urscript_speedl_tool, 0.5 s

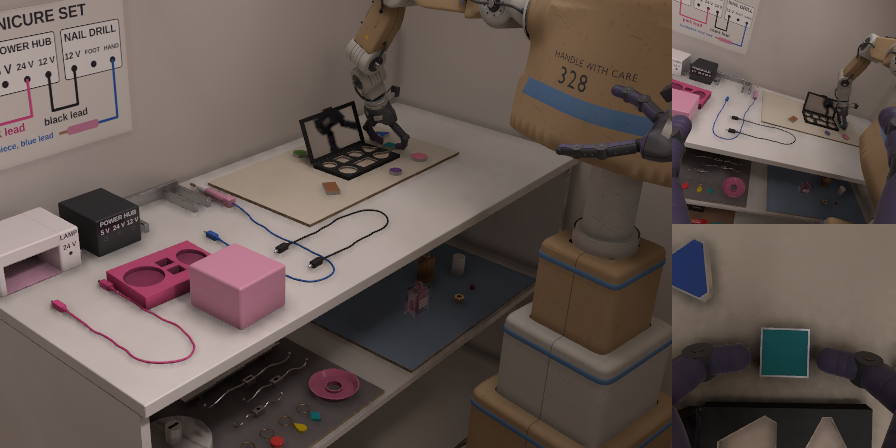R 165 832 2133, 29 90 33, 75 0 -66, 40, tips 0 -29 130, 0 28 131. L 387 423 1210, -70 7 71, 64 -38 66, 126, tips 0 75 146, 0 -74 147. Base. Camera 845, 1 45 90, 100 -3 0

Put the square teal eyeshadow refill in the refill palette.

speedl(in_tool([0.000, 0.000, 0.000, 0.00, 0.00, 0.00]), a=5) # right
rq_move(199) # right
set_thumb([0.000, 0.012, 0.000]) # right
set_index([0.000, -0.014, 0.000]) # right
speedl(in_tool([0.000, 0.000, 0.000, 0.00, 0.00, 0.00]), a=5) # left
rq_move(0) # left
set_thumb([0.000, 0.000, 0.000]) # left
set_index([0.000, 0.000, 0.000]) # left
set_base([0.000, 0.000, 0.000])
